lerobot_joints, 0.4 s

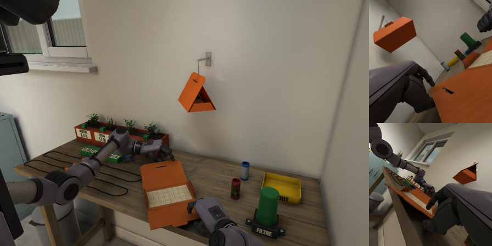R joints 7 15 123 71 -67 -37, 504 -122 29, 35 57 -74, 41 62 67, 13, tips 15 27 125, 22 66 125, 5 44 74, -11 40 66, -27 37 59. L joints 53 8 53 79 -71 -73, 734 128 39, 36 -59 -72, -29 66 -69, 14, tips 15 -26 124, 22 -67 125, 5 -44 75, -11 -40 66, -27 -37 59. Torso joints 492. Base. Camera 34 -374 549, 80 48 -36, 51 -86 -2
{"right_j1.pos": 7.4, "right_j2.pos": 14.6, "right_j3.pos": 123.1, "right_j4.pos": 70.6, "right_j5.pos": -66.6, "right_j6.pos": -37.3, "right_grip.pos": 14, "right_thumb_x.pos": 14.6, "right_thumb_y.pos": 26.8, "right_thumb_z.pos": 124.6, "right_index_x.pos": 22.2, "right_index_y.pos": 66.2, "right_index_z.pos": 125.4, "right_middle_x.pos": 5.0, "right_middle_y.pos": 43.7, "right_middle_z.pos": 74.0, "right_ring_x.pos": -11.3, "right_ring_y.pos": 40.1, "right_ring_z.pos": 65.8, "right_little_x.pos": -26.9, "right_little_y.pos": 37.1, "right_little_z.pos": 59.3, "left_j1.pos": 52.6, "left_j2.pos": 8.1, "left_j3.pos": 52.8, "left_j4.pos": 79.2, "left_j5.pos": -71.1, "left_j6.pos": -73.4, "left_grip.pos": 14, "left_thumb_x.pos": 15.1, "left_thumb_y.pos": -26.5, "left_thumb_z.pos": 124.2, "left_index_x.pos": 22.2, "left_index_y.pos": -66.7, "left_index_z.pos": 125.2, "left_middle_x.pos": 5.0, "left_middle_y.pos": -43.9, "left_middle_z.pos": 74.7, "left_ring_x.pos": -11.3, "left_ring_y.pos": -40.2, "left_ring_z.pos": 66.1, "left_little_x.pos": -26.9, "left_little_y.pos": -37.1, "left_little_z.pos": 59.3, "t1.pos": 492.4, "forward.pos": 0.0, "left.pos": 0.0, "turn_left.pos": 0.0}

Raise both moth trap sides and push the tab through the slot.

{"right_j1.pos": 7.3, "right_j2.pos": 14.3, "right_j3.pos": 123.0, "right_j4.pos": 70.5, "right_j5.pos": -66.6, "right_j6.pos": -37.5, "right_grip.pos": 1, "right_thumb_x.pos": 15.2, "right_thumb_y.pos": 36.0, "right_thumb_z.pos": 124.6, "right_index_x.pos": 21.9, "right_index_y.pos": 58.4, "right_index_z.pos": 125.5, "right_middle_x.pos": 5.0, "right_middle_y.pos": 43.7, "right_middle_z.pos": 73.7, "right_ring_x.pos": -11.3, "right_ring_y.pos": 40.6, "right_ring_z.pos": 65.7, "right_little_x.pos": -27.1, "right_little_y.pos": 37.1, "right_little_z.pos": 59.4, "left_j1.pos": 52.3, "left_j2.pos": 8.0, "left_j3.pos": 54.2, "left_j4.pos": 78.8, "left_j5.pos": -71.2, "left_j6.pos": -72.3, "left_grip.pos": 5, "left_thumb_x.pos": 15.1, "left_thumb_y.pos": -33.5, "left_thumb_z.pos": 124.2, "left_index_x.pos": 22.0, "left_index_y.pos": -60.3, "left_index_z.pos": 125.2, "left_middle_x.pos": 5.0, "left_middle_y.pos": -43.9, "left_middle_z.pos": 74.8, "left_ring_x.pos": -11.3, "left_ring_y.pos": -40.3, "left_ring_z.pos": 66.5, "left_little_x.pos": -27.1, "left_little_y.pos": -37.1, "left_little_z.pos": 59.4, "t1.pos": 492.4, "forward.pos": 0.0, "left.pos": 0.0, "turn_left.pos": 0.0}
